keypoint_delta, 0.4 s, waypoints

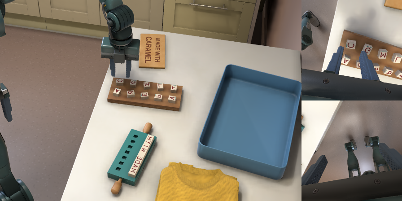R -326 796 680, 0 100 0, -80 0 -60, 110. L -56 1050 1135, -1 100 1, 100 1 -6, 34. Camera 1120, 3 72 70, 100 -4 0

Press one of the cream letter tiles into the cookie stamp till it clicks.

R500500500 L497506505501500505501501496
